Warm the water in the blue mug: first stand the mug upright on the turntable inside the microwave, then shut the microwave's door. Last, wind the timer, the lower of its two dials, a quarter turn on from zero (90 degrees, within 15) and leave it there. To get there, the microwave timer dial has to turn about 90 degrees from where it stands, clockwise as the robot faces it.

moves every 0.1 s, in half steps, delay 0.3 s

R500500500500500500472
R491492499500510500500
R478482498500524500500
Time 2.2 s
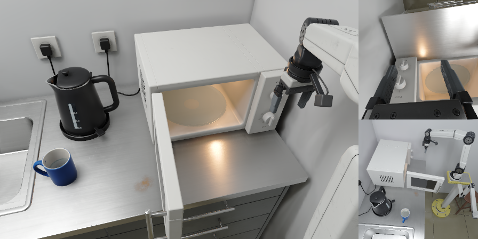C545 R569607377500600500403500475068

R451478496500526500500
R417482495500516500500
R391488491500504500500
R380494491500494500500
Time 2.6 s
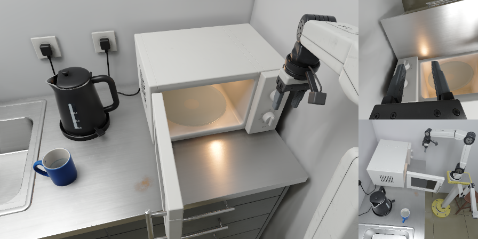C545 R564605377500600500401500487040

R375498491500488500500
R375500491499486502500
R375500491499488502500
R375500491500488500500
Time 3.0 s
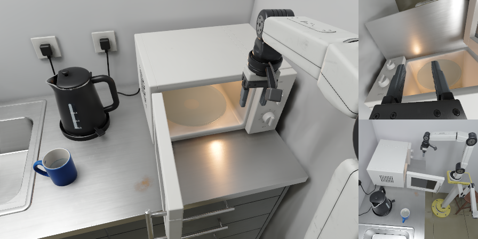C545 R539603375501600500401501485040

R375502491500488500500
R375500491501490503500
R375504491501494503500
R375510491
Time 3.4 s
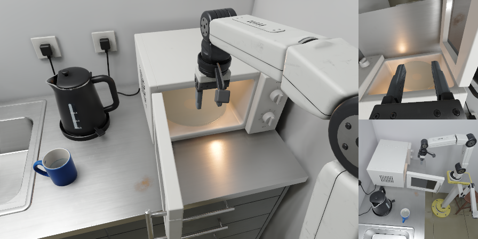C545 R513603372501600500403501476040

R378520490500506500500
R382532490500516500500
R386544492500526500500
R390556493499534502500
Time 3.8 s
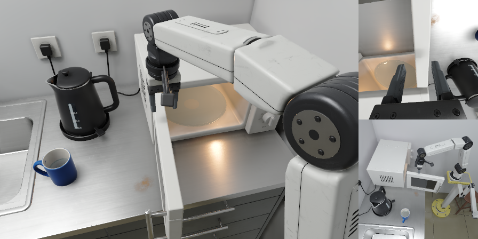C545 R486605370500600500403500475040

R395566493499540502500
R397574492502546501500
R400576492502550501500
R402576493500552500500
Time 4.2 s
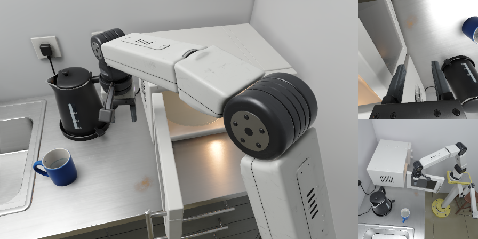C545 R463616368500600500400500498040

R404578494499554502500
R404578494501554503500
R406574493502552501500
R412570492500550500500
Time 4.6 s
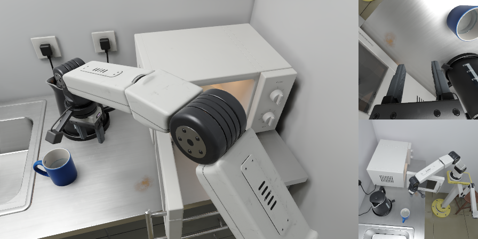C545 R441633367501600500407501535040

R429556495500542500500
R451540496500530500500
R472522497502516501500
R488508500
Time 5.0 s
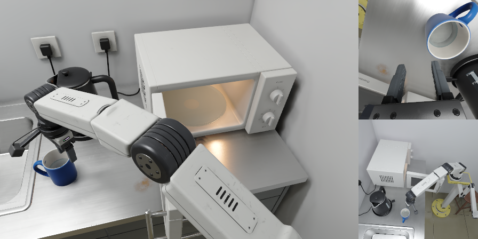C545 R423647365501600500425501566040

hold
hold
hold
hold
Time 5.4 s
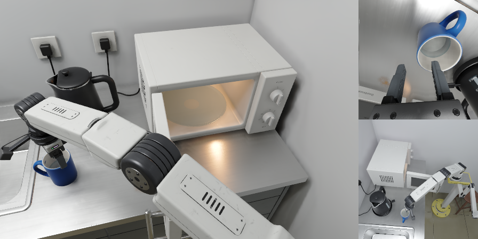C545 R419650365500600501430500571040

R500516500
R500534500
R500544500
R500540500
R500536500
R500530500
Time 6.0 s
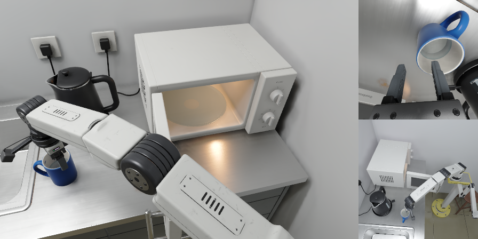C545 R420655365500600500430500571040

R502518501
hold
R500500500
hold
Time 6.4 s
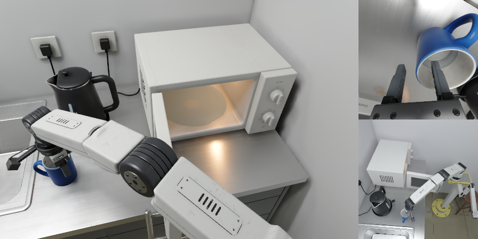C545 R420662365500600500430500571040

R500498500499500502460
hold
hold
hold
hold
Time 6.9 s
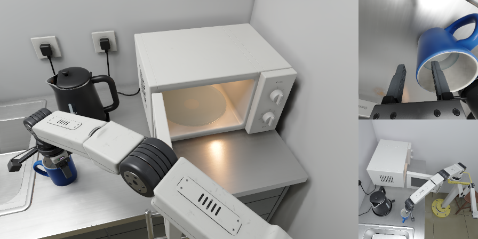C545 R420662365500600500429500571028

hold
hold
hold
R500480500
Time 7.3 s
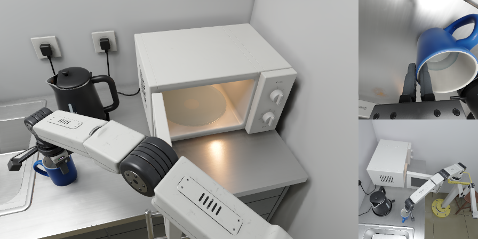C545 R420662365499600500429499571006

R500456500499500497500
R502420504500496500500
R511398504502490501500
R523382512501482503500
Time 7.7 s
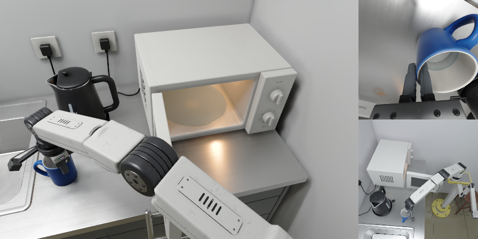C545 R420658365501600500429501571006

R533380515502476501500
R537378515502472501500
R537378515500470500500
R539378516499470502500
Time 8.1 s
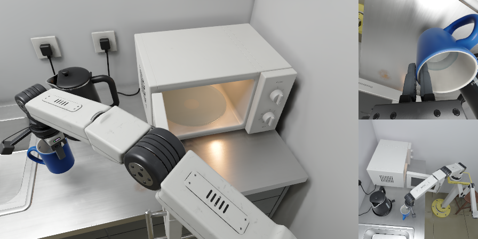C545 R424635367500600500421501562006

R541380517502470501500
R545380518502470501500
R550386518500470500500
R567398521499468502500
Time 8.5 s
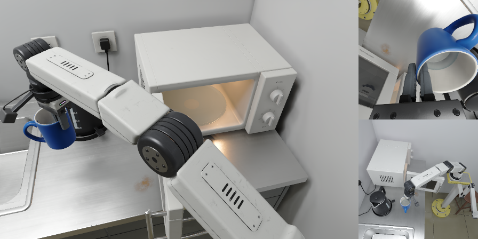C545 R433610370500600500410501543006

R582414526502468501500
R592438525502472501500
R593464523500476500500
R600480524499478502500
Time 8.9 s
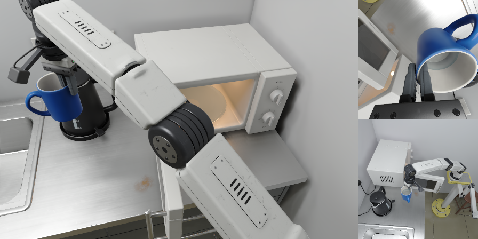C545 R445590374500600499403501524006

R612488527501478503500
R621494528502478501500
R623498529500480500500
R623498529500482500500
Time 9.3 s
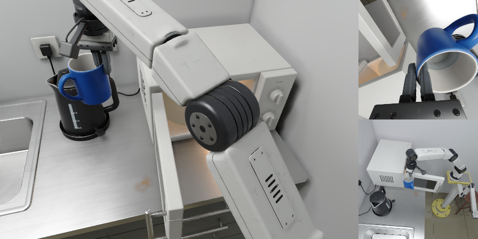C545 R469583380500600500400500504006

R623498529500482500500
R623496529500482500500
R623498529499484502500
R620506530499482502500
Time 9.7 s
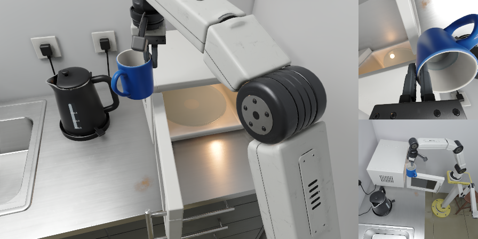C545 R492583386501600500400501491006

R615522529500478500500
R600548527500474500500
R579578524502470501500
R551604519499468502500
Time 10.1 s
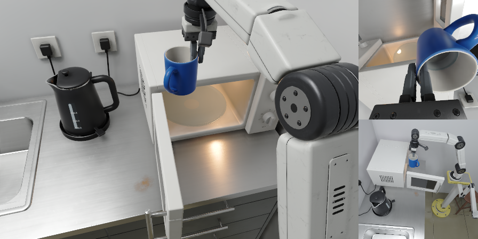C545 R518585392500600500403500478006

R526616515499468502500
R509622512499470502500
R501622510500470500500
R498622511500470500500
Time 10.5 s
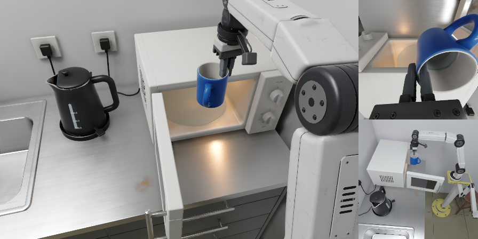C545 R533607397500600500411500454006

R497622510499468502500
R498620508497470501500
R500616507497472501500
R500602507499478502500
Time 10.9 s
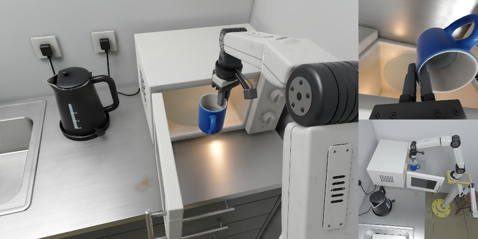C545 R533630400501600501422501438006

R500580504
R500556500500496500500
R499538497
R498522499
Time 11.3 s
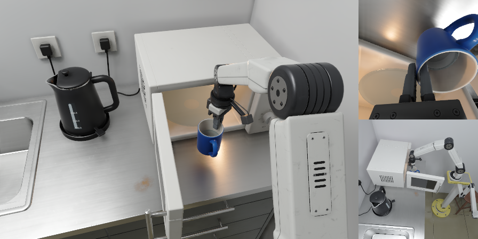C545 R533654401500600501434501425006

hold
hold
hold
R500502500499500502534
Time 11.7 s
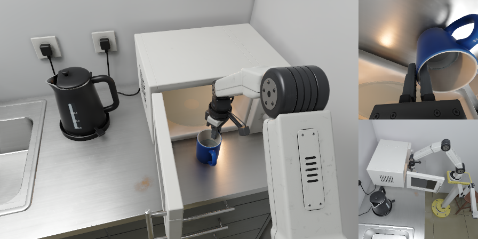C545 R533662401500600501435501424006

hold
hold
hold
hold
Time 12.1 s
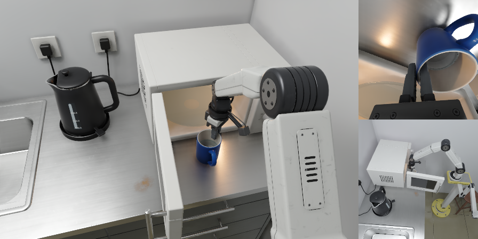C545 R533662401500600500435500424021

hold
R500490500
R500474500
R500454496504504500500
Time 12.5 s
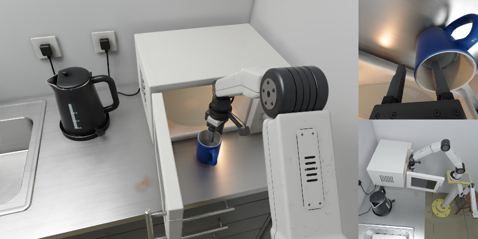C545 R533662401500600500435500424040

R500438488509512501500
R498440476519522504500
R496456460532534510500
R496472449540542515500
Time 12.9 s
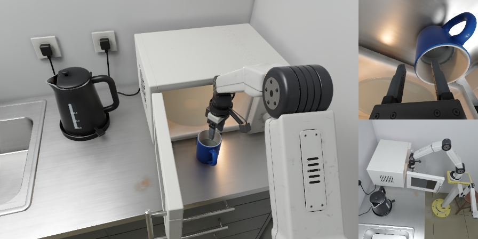C545 R533655400499600502433501425040

R495480446543542518500
R497492447541538522500
R496506449541536525500
R498520452541530525500
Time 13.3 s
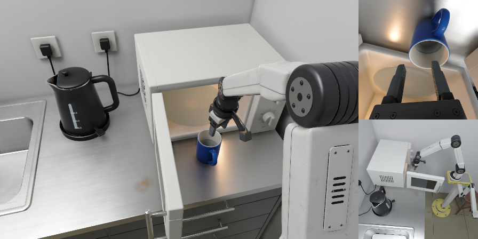C545 R532646392495596527416511446040

R495532457538522523500
R496536463533516522500
R497534470526510518500
R498526480521506512500
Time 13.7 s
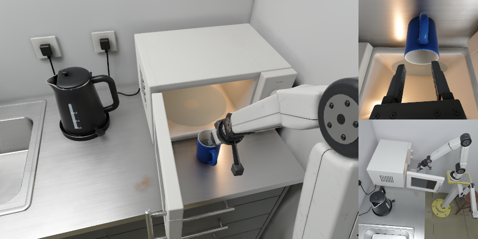C545 R532648381489582556405507471040

R499514490510504506500
hold
hold
R499514506
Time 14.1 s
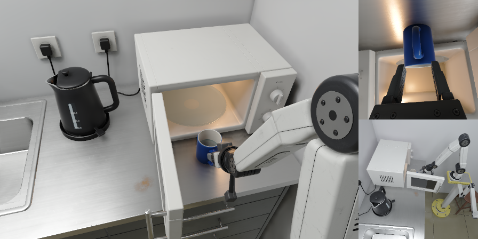C545 R531655375485570570402500479040

R498528515
R497542521
R496550526
R496548526
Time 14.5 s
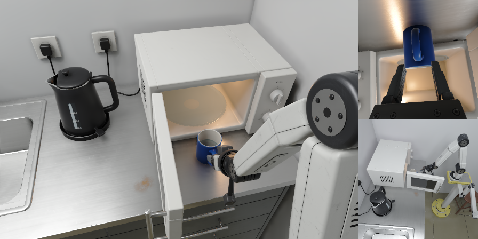C545 R531657376485570570402500479040

R496540523
R495530520
R497522517
R498510511
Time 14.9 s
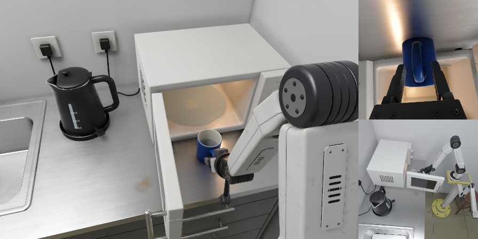C545 R530667382485570570402500479040

hold
R500500500
hold
R500500500500500500460
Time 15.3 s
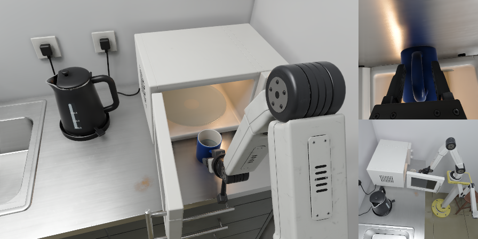C545 R530670384485570570402500479040

hold
hold
R500500500
hold
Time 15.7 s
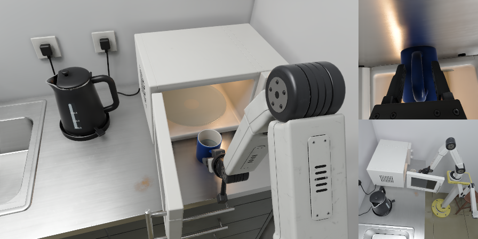C545 R530670384485570570402500479021

hold
R500480500
R499456502
R495430516
